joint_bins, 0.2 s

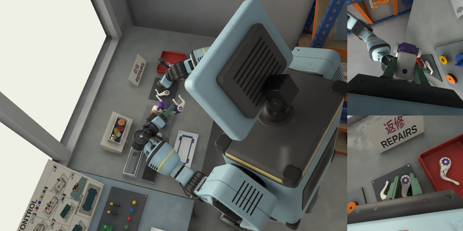R joints 76 24 -85 70 -142 51 55, 648 -142 28, 58 7 -81, 12 -99 0, 26. L joints 36 -5 -2 82 -108 90 161, 482 2 125, 0 -97 -24, 54 20 -82, 41. Torso joints 489. Base. Camera -19 451 1397, 33 -30 -89, -81 -57 -10

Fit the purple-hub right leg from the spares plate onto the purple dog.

130 130 129 133 130 131 127 1 128 128 128 128 128 128 128 73 128 128 128 128
